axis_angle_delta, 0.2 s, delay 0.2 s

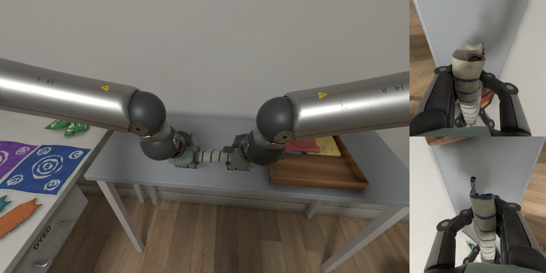R 578 -48 108, 64 13 -76, -77 0 -64, 0, tips 0 -8 143, 23 11 146, 0 10 146, -23 12 146. L 575 93 107, 64 -14 -76, 76 -1 64, 1, tips 0 7 142, 23 -10 146, 0 -12 146, -23 -13 147. Base. Camera 139 11 553, 75 6 -66, 9 -100 0

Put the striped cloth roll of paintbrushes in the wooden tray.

right position: 0.0 0.0 0.0; rotation: 0.94 0.11 0.31 0.2; thumb: 0.0 0.3 -0.1; index: 0.0 0.0 0.0; middle: 0.0 -0.3 -0.1; ring: 0.0 0.0 0.0
left position: 0.0 0.0 0.0; rotation: 0.46 0.24 0.86 0.1; gripper: 0.0; thumb: 0.0 -0.3 -0.1; index: 0.0 -0.1 0.0; middle: 0.0 0.3 -0.1; ring: 0.0 0.2 -0.1
base: 0.8 -10.5 0.0
